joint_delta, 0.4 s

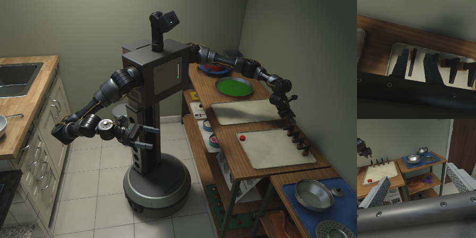R joints -29 52 50 142 -39 3 -107, 414 -365 327, 83 56 -7, 56 -82 14, 110. L joints 80 34 -78 57 -76 -50 -23, 719 477 137, 39 53 -76, 80 -60 0, 30. Torso joints 757. Base. Camera 1031 -878 1061, -53 58 -62, 72 69 2

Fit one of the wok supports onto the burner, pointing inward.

R500501499500500499500500 L492499494489527504482500
